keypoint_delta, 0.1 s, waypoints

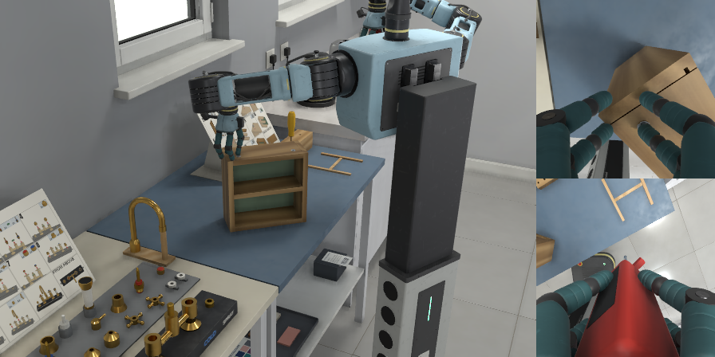R 363 547 2169, 0 100 0, 81 0 58, 21, tips 18 -19 130, 19 19 130, -19 16 130, -19 -16 130. L -121 782 1820, 0 100 0, 38 0 92, 25, tips 19 21 131, 19 -20 131, -19 -20 131, -19 21 131. Base. Camera 1869, 0 43 90, 100 0 0

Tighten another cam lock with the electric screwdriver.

R451505451513499508490499491t498526488i504461475m504461473r503539472 L501477499498500497501500505i500500500m500500500r500500500 B500499500
